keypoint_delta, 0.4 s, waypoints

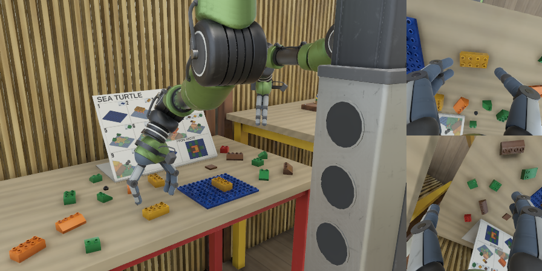R 219 276 1228, 0 100 0, -24 0 -97, 126, tips 0 -75 146, 12 74 147, -12 74 147. L -132 377 797, 0 100 0, -76 0 -65, 75, tips 0 47 145, 12 -45 146, -12 -45 146. Base. Camera 438, 0 27 96, 100 1 0

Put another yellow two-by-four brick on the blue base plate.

R500500500t500500500i500500500m500500500 L502536498497501497502501504t500500499i500499500m500500500 B500500500
